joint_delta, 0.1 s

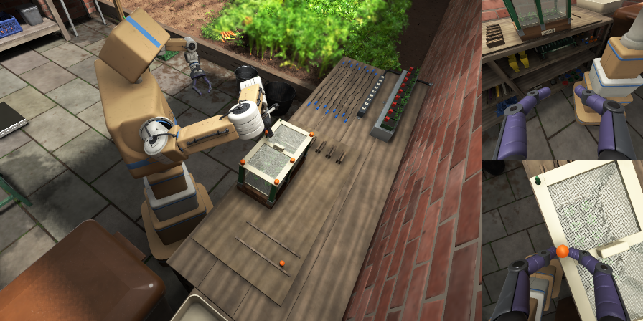R joints 118 25 -112 97 -67 5 -115, 494 -192 251, 34 7 -94, 13 -99 -3, 13, tips 0 -16 145, 0 14 145. L joints 64 60 -72 60 -81 51 86, 370 341 144, 1 -86 -51, -100 -1 0, 38, tips 0 28 146, 0 -27 146. Torso joints 556. Base. Camera 11 -858 1073, 29 54 -79, 90 -42 4

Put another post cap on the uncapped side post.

R494501498503504493501487t500512495i500482493 L500500500500500500500501i500500501 B500500500
